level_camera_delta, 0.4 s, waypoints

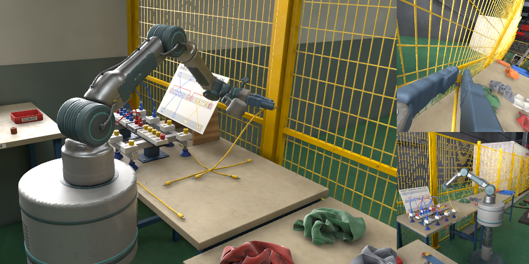R 312 439 1546, 94 16 -31, -32 1 -95, 11. Base. Camera 1599, 1 34 94, 100 -4 0

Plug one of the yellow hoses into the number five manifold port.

R428375520499501499489
